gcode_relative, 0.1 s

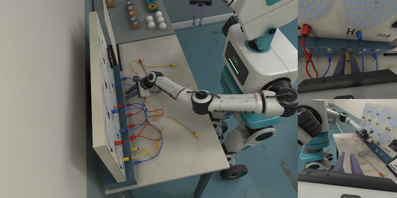R 182 -409 308, 37 79 -50, 91 -42 0, 24. L 656 -182 56, 64 -26 -72, -1 -94 34, 18. Base. Camera 597 626 1087, -5 -59 -81, -98 18 -8

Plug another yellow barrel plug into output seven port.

T2 G91 G1 X0.0 Y0.0 Z0.0 A0.0 B0.0 C0.0 S0.0
